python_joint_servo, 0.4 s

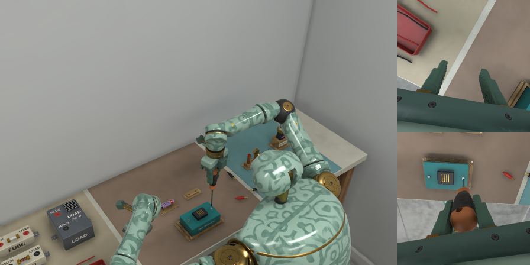R joints 136 20 -100 103 -92 103 -142, 440 -42 227, 0 -1 -100, 15 -99 1, 33. L joints 103 68 -80 126 -138 109 31, 490 303 135, 34 5 -94, 16 -99 0, 55. Torso joints 228. Base. Camera -365 853 1373, 56 -56 -61, -70 -72 2
right.servo_j([2.369, 0.341, -1.753, 1.792, -1.607, 1.796, -2.475])
right.gripper.move(0.033)
left.servo_j([1.791, 1.188, -1.400, 2.202, -2.408, 1.896, 0.550])
left.gripper.move(0.055)
torso.move(0.228)
base.move(0.000, 0.000, 0.000)

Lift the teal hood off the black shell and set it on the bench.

right.servo_j([2.410, 0.391, -1.746, 1.830, -1.611, 1.813, -2.489])
right.gripper.move(0.000)
left.servo_j([1.791, 1.187, -1.400, 2.203, -2.409, 1.897, 0.551])
